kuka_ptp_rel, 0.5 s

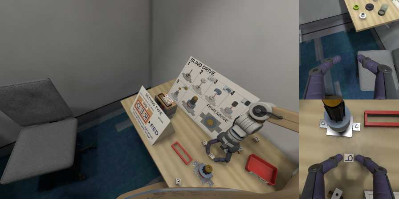R joints 15 62 -43 87 -67 -1 78, 214 -377 25, -13 40 -91, 95 31 0, 30, tips 0 -23 146, 0 23 147. L joints 32 43 1 65 25 -90 132, 389 743 246, -1 61 -79, 100 1 -1, 37, tips 0 27 146, 0 -27 146. Torso joints 628. Base. Head -15 49. Camera 90 -20 695, 63 -17 -76, -26 -97 0

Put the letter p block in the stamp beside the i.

R: GRIP(4.0)
R: SET_thumb({thumb_x 0.0, thumb_y 4.0, thumb_z -0.8})
R: SET_index({index_x 0.0, index_y -5.2, index_z -1.7})
L: GRIP(36.6)
